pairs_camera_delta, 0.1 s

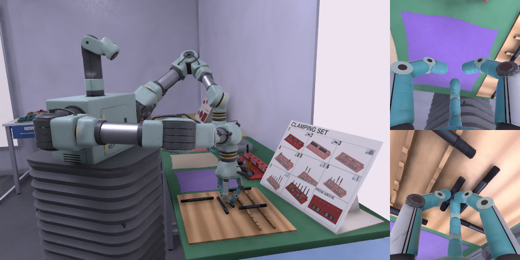R 121 251 1040, 3 98 20, -98 7 -20, 5, tips 0 -17 146, 6 4 146, -6 4 146. L 108 102 1272, 3 98 21, 77 11 -63, 26, tips 0 21 133, 18 -11 133, -18 -11 133. Base. Camera 486, -3 -98 -20

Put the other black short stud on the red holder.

R: position x=+1 y=-3 z=-1 grip=-5 thumb thumb_x=+0 thumb_y=+5 thumb_z=-2 index index_x=-6 index_y=-3 index_z=-3 middle middle_x=+6 middle_y=-3 middle_z=-3 | L: position x=+0 y=+0 z=+0 index index_x=+0 index_y=+0 index_z=+0 middle middle_x=+0 middle_y=+0 middle_z=+0 | base forward=+0 left=+0 turn_left=+0.0
